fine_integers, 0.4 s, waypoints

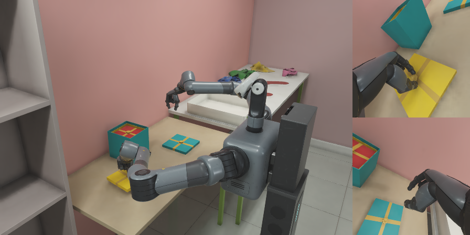R 642 -298 992, 0 0 -100, 98 -22 0, 16, tips 17 24 123, 26 69 125, 6 43 75, -13 40 66. L 605 163 805, 0 0 -100, -85 52 0, 9, tips 17 -28 124, 25 -63 125, 6 -44 70, -13 -40 62. Base. Camera -288 1114 1698, 49 -77 -42, -84 -54 1
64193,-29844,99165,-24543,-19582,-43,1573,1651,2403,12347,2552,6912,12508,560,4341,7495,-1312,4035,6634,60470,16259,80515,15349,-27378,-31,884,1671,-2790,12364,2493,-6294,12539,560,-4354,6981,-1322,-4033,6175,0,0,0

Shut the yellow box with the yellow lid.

64180,-29854,99170,-24510,-19597,-38,1526,1659,2389,12349,2525,6920,12506,560,4345,7433,-1318,4034,6645,63019,13263,95050,16100,-26975,22,0,1767,-3340,12266,2491,-5765,12407,560,-4351,7036,-1314,-4032,6250,1,0,-1
